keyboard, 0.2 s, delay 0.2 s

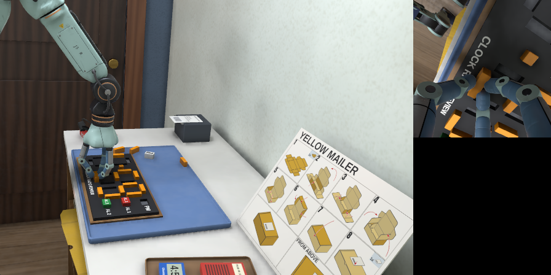R -255 568 1139, -5 100 -4, 93 6 35, 10, tips 0 -17 147, 8 7 146, -9 7 146. Base. Camera 1463, 4 35 94, 99 -10 0

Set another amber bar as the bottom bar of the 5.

> f1 x10 thumb 0 -1 0 index 1 0 0
